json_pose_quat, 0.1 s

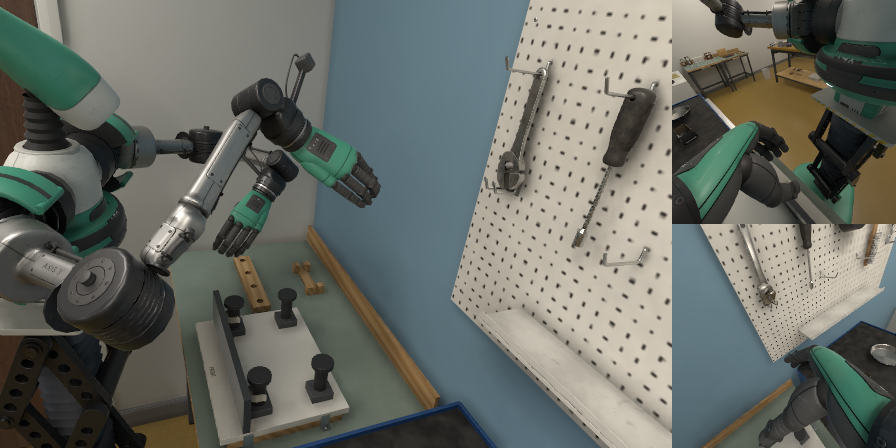R 535 -109 575, 34 66 -67, 82 -56 -13, 96, tips 15 -12 123, 21 106 124, 4 106 125, -13 107 122, -28 104 102. L 306 77 332, -48 10 -87, 23 97 -1, 44, tips 15 -17 125, 21 -77 125, 4 -76 125, -12 -77 122, -28 -79 109. Base. Camera 384 -870 852, 17 88 -44, 98 -13 11
{"right": {"position": [0.535, -0.109, 0.575], "rotation": [0.239, -0.820, -0.404, -0.327], "gripper": 0.096, "thumb": [0.015, -0.012, 0.123], "index": [0.021, 0.106, 0.124], "middle": [0.004, 0.106, 0.125], "ring": [-0.013, 0.107, 0.122], "little": [-0.028, 0.104, 0.102]}, "left": {"position": [0.306, 0.077, 0.332], "rotation": [0.252, -0.113, -0.961, -0.024], "gripper": 0.044, "thumb": [0.015, -0.017, 0.125], "index": [0.021, -0.077, 0.125], "middle": [0.004, -0.076, 0.125], "ring": [-0.012, -0.077, 0.122], "little": [-0.028, -0.079, 0.109]}, "base": [0.000, 0.000, 0.000]}

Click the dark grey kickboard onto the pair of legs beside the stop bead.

{"done": true}
